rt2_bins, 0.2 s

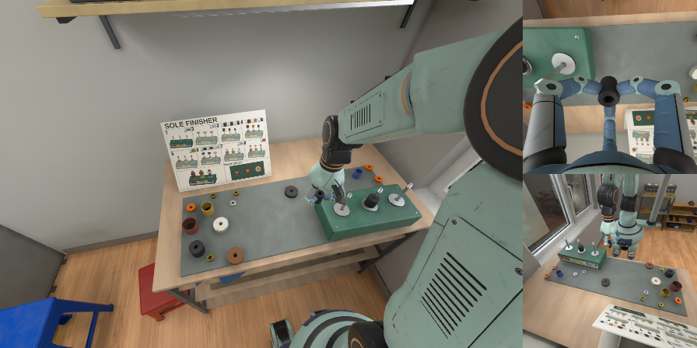R 358 -53 1006, 0 1 -100, 53 85 1, 23, tips 0 -21 131, 16 9 132, -16 9 131. Base. Camera 48 194 1534, 63 -13 -76, -21 -98 0

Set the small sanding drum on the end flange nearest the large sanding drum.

0 126 96 145 128 128 128 240 128 128 128 128 128 128 128 128 128 128 128 128
